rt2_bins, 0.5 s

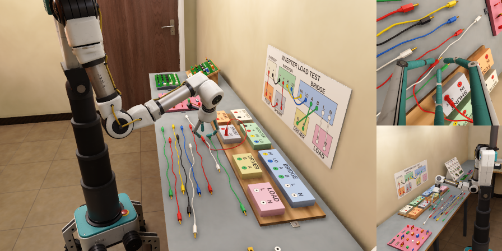R 482 -191 38, 16 46 -88, 96 14 24, 28, tips 0 -21 199, 18 10 200, -18 10 200. Base. Camera -107 -1194 703, 40 79 -47, 89 -46 -2

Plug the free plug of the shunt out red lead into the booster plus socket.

0 125 111 123 115 133 144 214 128 128 128 128 128 128 128 128 128 128 128 128
